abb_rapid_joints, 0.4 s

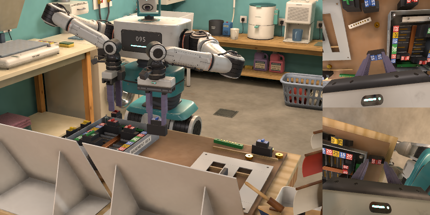R joints 116 19 -112 126 -77 66 4, 295 -48 98, 0 0 -100, -99 -10 0, 58. L joints 83 48 -71 97 -93 105 55, 478 256 148, -1 1 -100, 12 -99 -1, 41. Torso joints 347. Base. Camera 1817 979 749, -83 -44 -34, -46 89 -1
T_ROB_R: MoveAbsJ [115.6,18.9,-111.7,126.1,-76.7,66.0,3.9], vmax, fine, tool0;
T_ROB_R: g_MoveTo 58.2;
T_ROB_L: MoveAbsJ [83.2,47.7,-70.8,97.3,-92.9,105.1,55.2], vmax, fine, tool0;
T_ROB_L: g_MoveTo 41.2;
Set_torso [347.4];
Set_base [0.0,0.0,0.0];

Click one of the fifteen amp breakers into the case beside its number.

T_ROB_R: MoveAbsJ [115.6,18.6,-111.8,126.2,-77.0,65.9,4.2], vmax, fine, tool0;
T_ROB_L: MoveAbsJ [88.2,30.0,-77.6,86.2,-92.3,101.3,57.4], vmax, fine, tool0;
T_ROB_L: g_MoveTo 31.4;
